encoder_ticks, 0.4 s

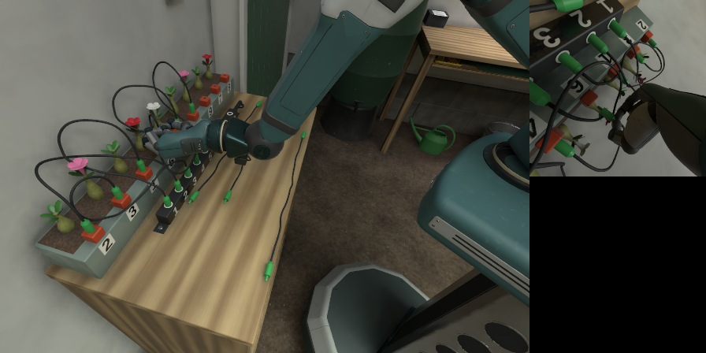R joints -43 50 106 -62 -89, 594 450 994, 99 10 -5, -10 99 -3, 0, tips 17 38 107, 19 51 108, 7 45 62. Torso joints 657. Base. Camera 112 580 1335, 50 -47 -72, -64 -77 6
1560,2615,3249,1343,1031,0,17,38,107,19,51,108,7,45,62,657,0,0,2048

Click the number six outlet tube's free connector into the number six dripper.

1562,2589,3238,1452,1049,0,19,45,103,21,44,103,7,44,63,657,0,0,2048
